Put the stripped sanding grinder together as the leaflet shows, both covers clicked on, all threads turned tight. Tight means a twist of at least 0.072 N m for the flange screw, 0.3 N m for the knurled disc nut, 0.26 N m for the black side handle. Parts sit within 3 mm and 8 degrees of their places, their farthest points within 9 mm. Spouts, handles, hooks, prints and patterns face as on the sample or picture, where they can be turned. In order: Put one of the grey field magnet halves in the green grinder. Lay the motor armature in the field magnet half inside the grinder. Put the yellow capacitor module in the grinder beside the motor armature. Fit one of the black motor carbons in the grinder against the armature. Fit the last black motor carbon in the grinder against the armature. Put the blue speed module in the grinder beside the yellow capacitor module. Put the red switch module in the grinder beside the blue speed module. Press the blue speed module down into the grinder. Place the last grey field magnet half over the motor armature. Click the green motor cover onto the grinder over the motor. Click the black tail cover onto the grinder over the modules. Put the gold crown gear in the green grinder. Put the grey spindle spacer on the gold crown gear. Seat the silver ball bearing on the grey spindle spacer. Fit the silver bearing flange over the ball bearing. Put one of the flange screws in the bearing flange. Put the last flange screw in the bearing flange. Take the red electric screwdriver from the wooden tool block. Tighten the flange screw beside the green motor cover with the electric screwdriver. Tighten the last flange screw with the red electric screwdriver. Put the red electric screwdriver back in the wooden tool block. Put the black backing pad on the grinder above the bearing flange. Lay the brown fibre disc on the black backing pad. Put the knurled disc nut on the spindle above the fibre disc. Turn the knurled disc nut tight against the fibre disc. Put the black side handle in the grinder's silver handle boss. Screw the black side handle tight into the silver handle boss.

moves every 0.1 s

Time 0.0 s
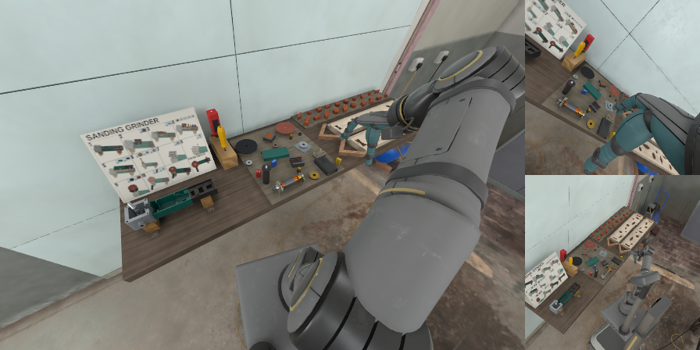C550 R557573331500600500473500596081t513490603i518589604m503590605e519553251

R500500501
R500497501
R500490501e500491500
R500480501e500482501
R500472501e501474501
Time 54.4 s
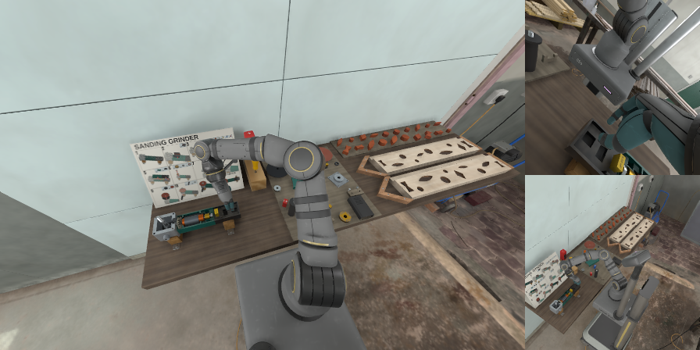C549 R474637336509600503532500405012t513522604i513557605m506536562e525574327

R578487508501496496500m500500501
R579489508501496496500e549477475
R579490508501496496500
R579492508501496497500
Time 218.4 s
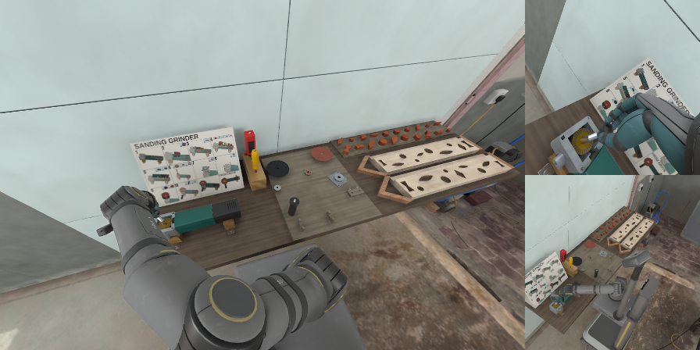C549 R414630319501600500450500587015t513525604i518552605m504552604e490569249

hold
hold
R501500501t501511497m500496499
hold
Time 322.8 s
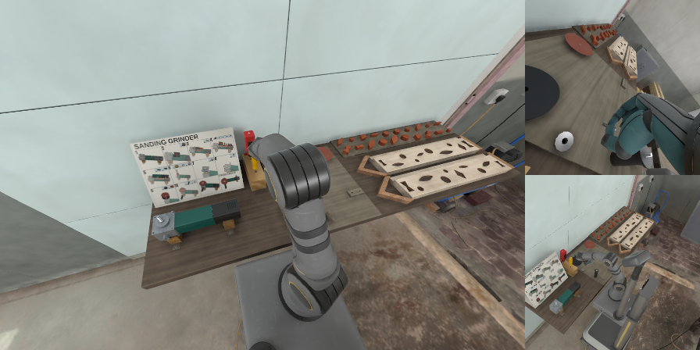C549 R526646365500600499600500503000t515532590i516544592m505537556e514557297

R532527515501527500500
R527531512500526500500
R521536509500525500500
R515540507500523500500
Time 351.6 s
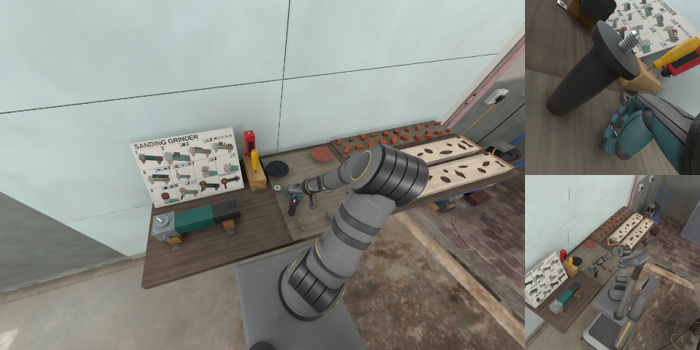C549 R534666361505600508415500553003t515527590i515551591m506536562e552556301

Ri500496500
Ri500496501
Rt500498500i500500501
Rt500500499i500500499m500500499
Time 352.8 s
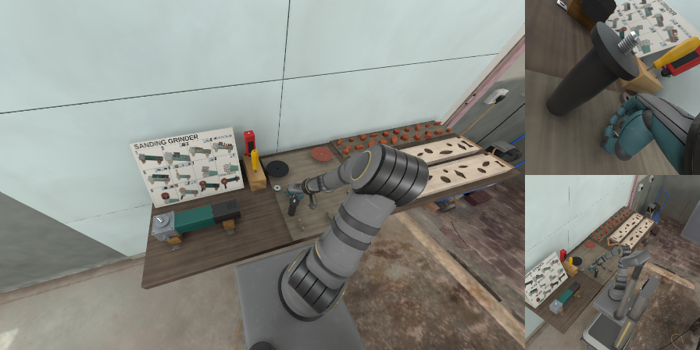C549 R534666361505600507415500553000t514529590i515547592m506536560e551555300

R500490500
R500491500
hold
hold
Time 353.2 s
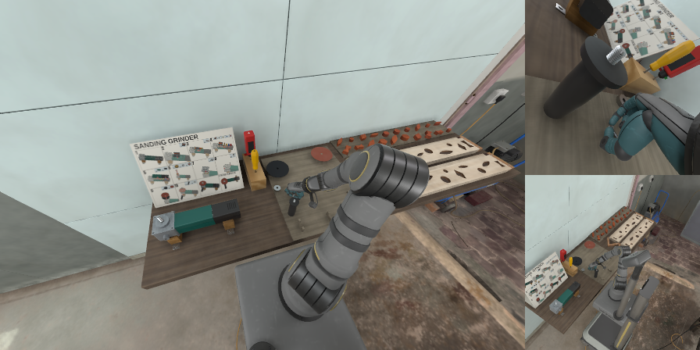C549 R534663361505600508415500553000t514529590i515547592m506536560e550554299

hold
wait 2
R499496502498502501500
R498492503496505502500
R494487506493511505500
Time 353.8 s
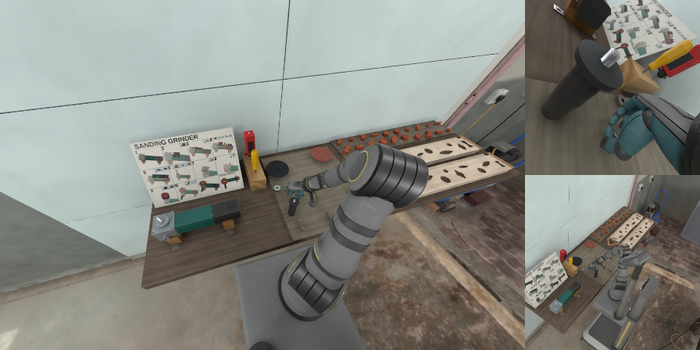C549 R534662361504600506416500554000t514529590i515547592m506536560e549554299

R489485508491515507500i500498499
R482484511490519509500
R477484512489520510500
R472485512489521511500
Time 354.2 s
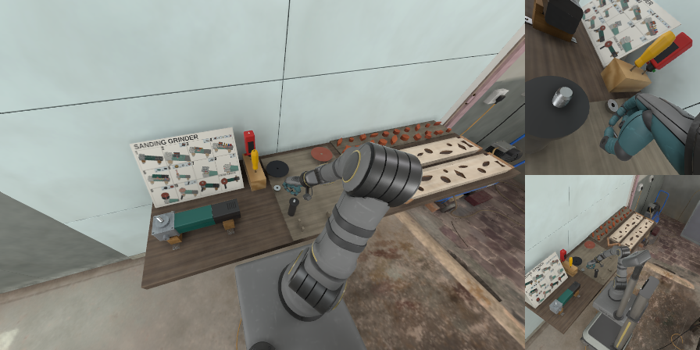C549 R529658364497600496427500568000t514529591i515547592m506536559e545552298

R467485510489521512500
R463485507490522513500
R459485504491522513500
R455485501492522514500
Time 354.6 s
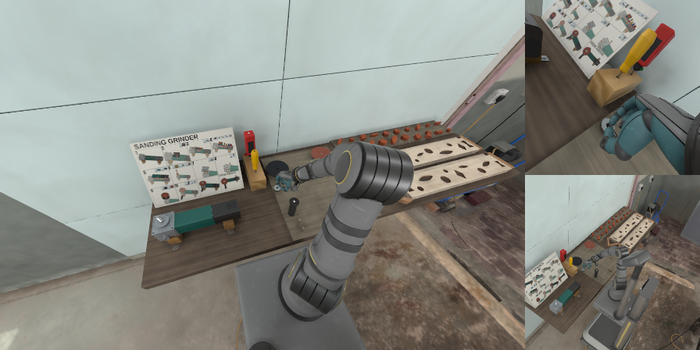C549 R518653366482598488444500583000t514529591i515547592m506536559e541551298

R453484498492521514500
R450483496493521514500
R447483493494521515500
R445483489495521515500
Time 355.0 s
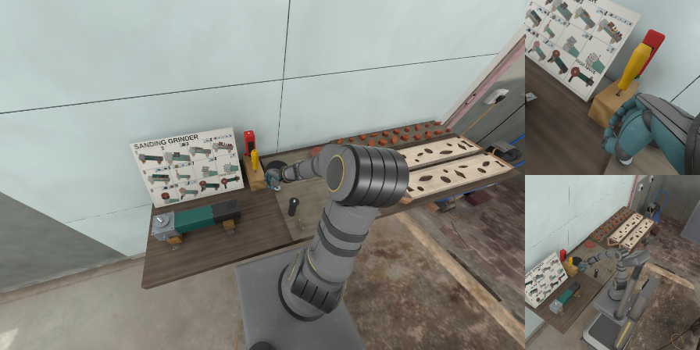C549 R503648365465593486464500593000t514529591i515546592m506536559e536549294

R443483486496522516500
R441482484496522516500
R441482482497522516500
R442482480498521515500
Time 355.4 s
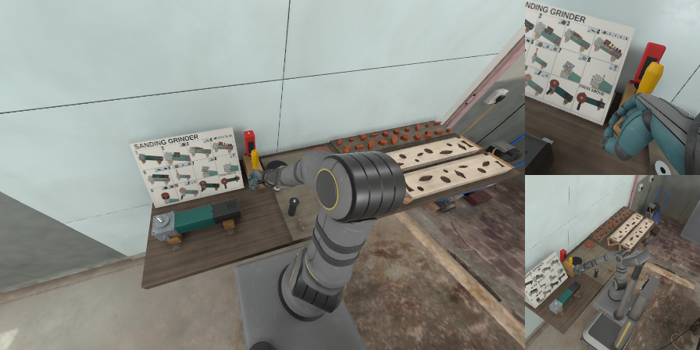C549 R484642361448585493486499599000t514529591i515546592m506536559e530547288

R444483479499520515500
R446484479500519514500
R447485478500519514500
R447485478501519515500
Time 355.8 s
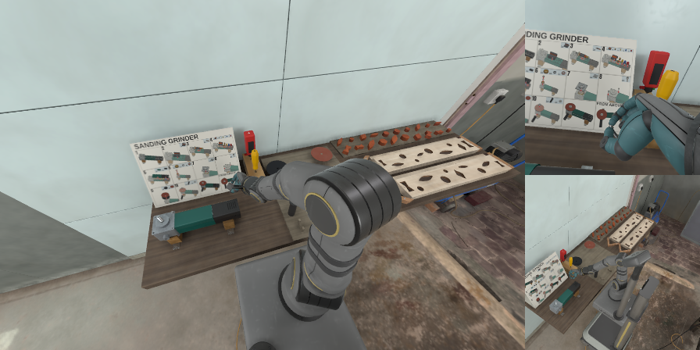C549 R466637355436576504505499600000t514529591i516546592m506536559e525546282

R445484476501520515500
R444484474502521515500
R443485472503522515500
R444487469503523515500e480510534
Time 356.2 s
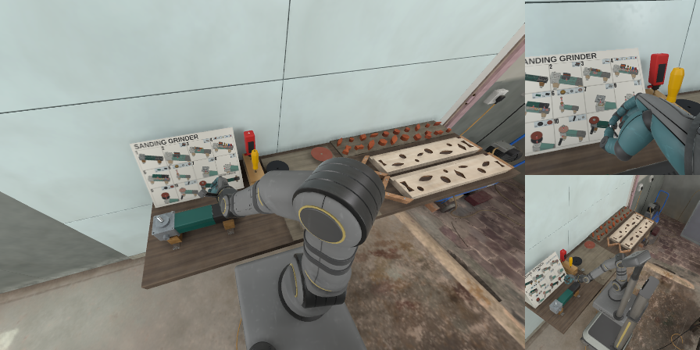C549 R448631348426564520525499597000t514529591i516546592m506536559e522546283

R446488468504523514500e472516543
R449488467505523514500e463522545
R451488467506522514500
R454489467507522514500
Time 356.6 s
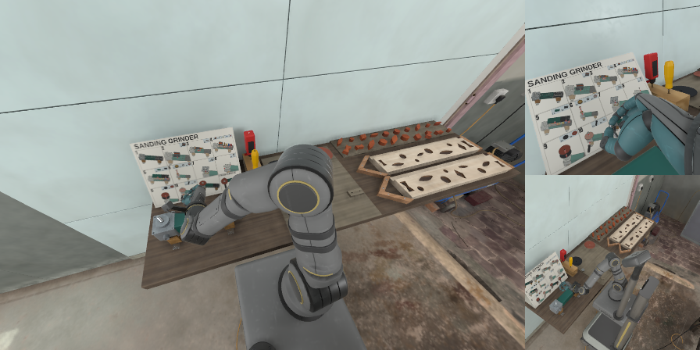C549 R433630336424551540547500588000t514529591i516546592m506536559e515555294

R456491466508522513500
R460493466509522512500
R463495466510522512500
R468497466512522512500
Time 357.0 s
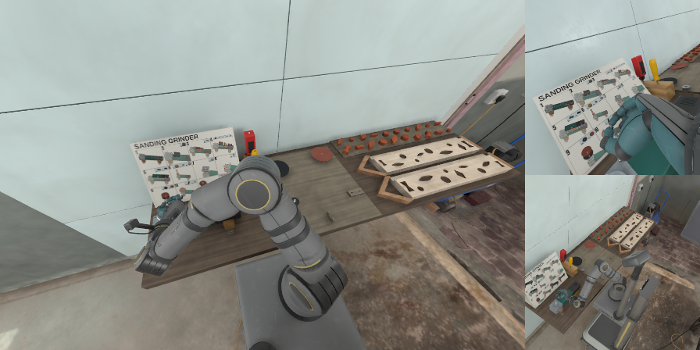C549 R420627327430537561566500575000t514529591i516546592m506536559e496567298

R472500467512522511500e442542473
R477504468513522510500e447541462
R481509469513522510500e452542454
R485516471514521509500e458546451
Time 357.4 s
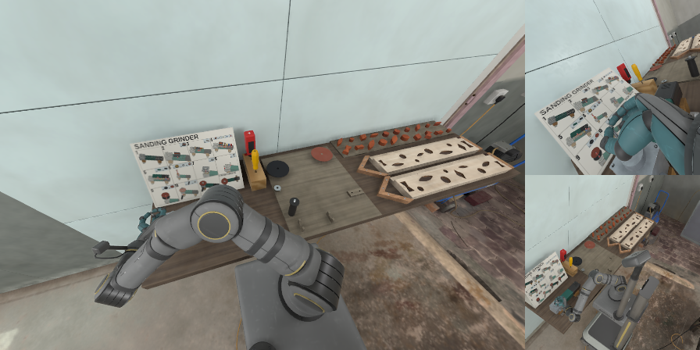C549 R411624321444522580582500557000t514529591i516546592m506536559e478576292

R488525475513519508500e463552452
R492530480512516507500e470553456
R495531487510513505500e479550465
R498526492507509503500e487539474
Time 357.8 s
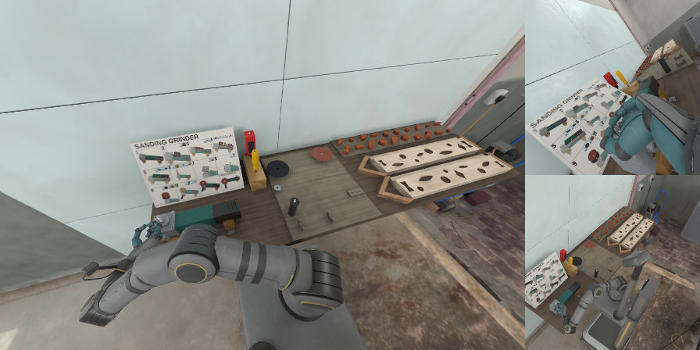C549 R408632314459507591591500541000t514529591i516546592m506536559e468591279

R500517497e493524484
hold
hold
hold
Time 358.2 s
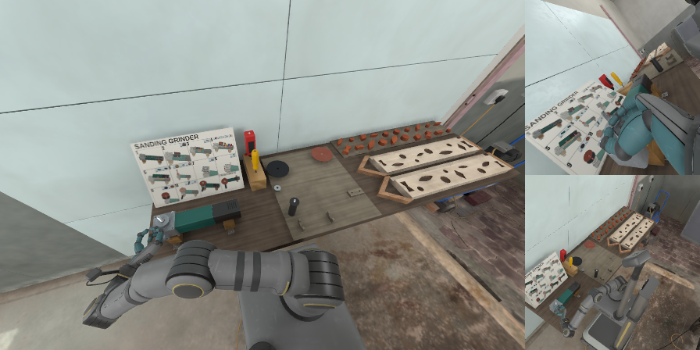C549 R408636313464503593593500537000t514529591i516546592m506536559e466597275

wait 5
R501499501
hold
hold
R502500501496500500500
R502501501492500499500
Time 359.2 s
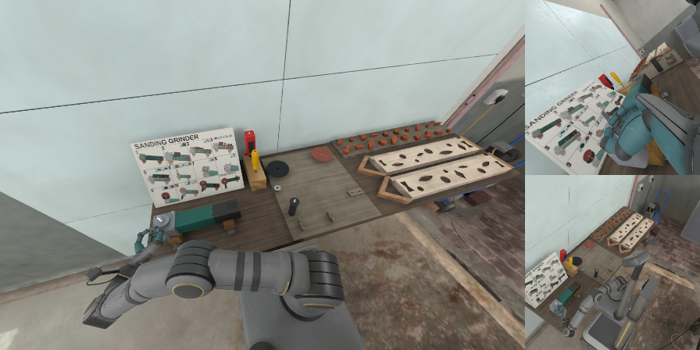C549 R408637313463505593593500537000t514529591i516546592m506536559e466597275

R502501501490500498500e503489501
R502501500491500498500
R502501500493500499500
hold
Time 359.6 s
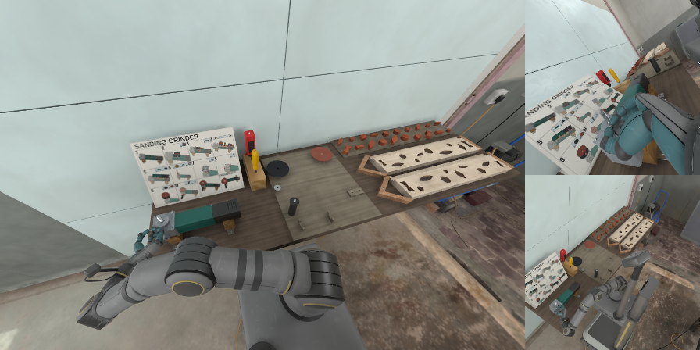C549 R410641310463514592593502537000t514529591i516546592m506536559e468597273

hold
hold
hold
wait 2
R500499501496500501500e501495495
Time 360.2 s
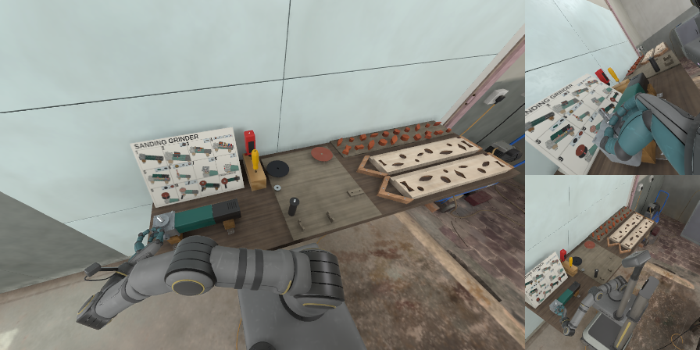C549 R410641310463515592593502537000t514529591i516546592m506536559e469597273

R500500501492500502500e503490494
R500500501491500502500
hold
R501501501
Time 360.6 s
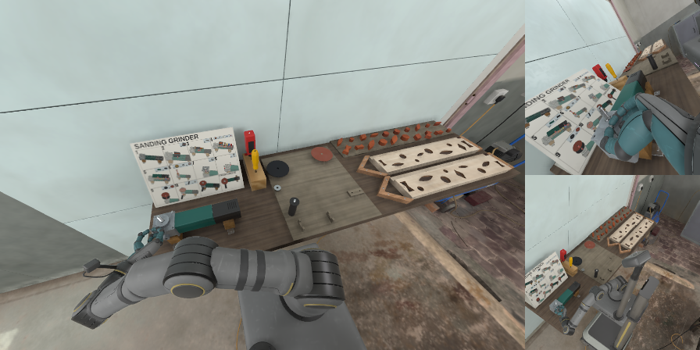C549 R410641310463521590593507537000t514529591i516546592m506536559e469594272

R501502501
hold
hold
hold
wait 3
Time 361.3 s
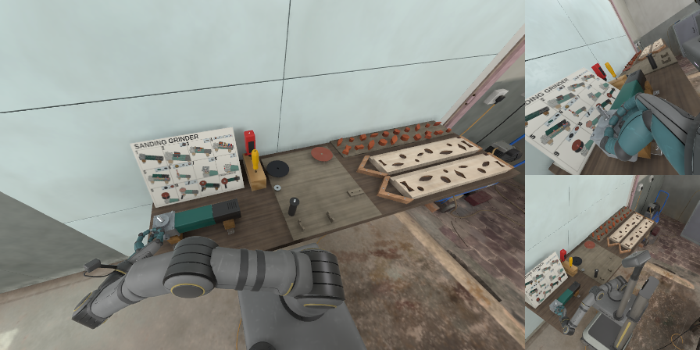C549 R410642310463522590593507537000t514529591i516546592m506536559e469594272

hold
R501500501
R501501501
R501502501
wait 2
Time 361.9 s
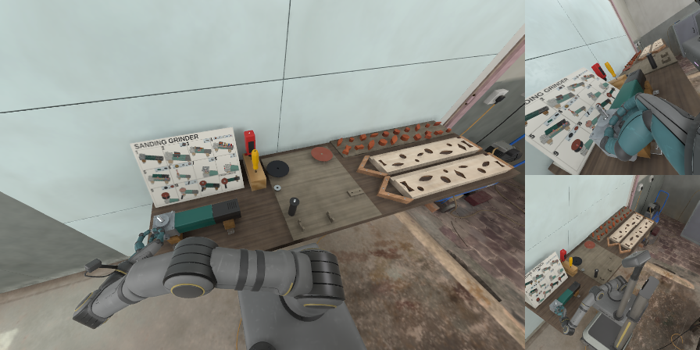C549 R410643310463522590593507537000t514529591i516546592m506536559e469594272

hold
R501500500
hold
hold
hold
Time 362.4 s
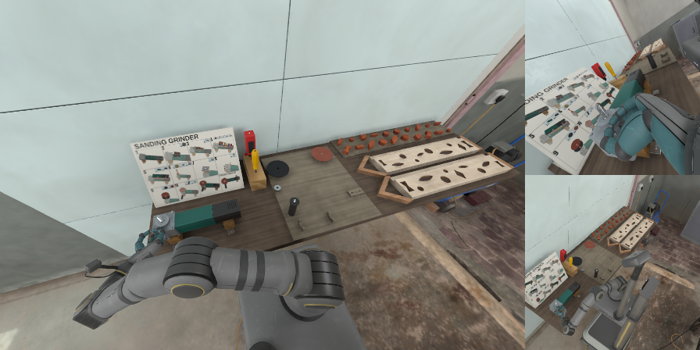C549 R410643310463522590593507537000t514529591i516546592m506536559e469594272

R501501501
hold
R501502502
R501503501
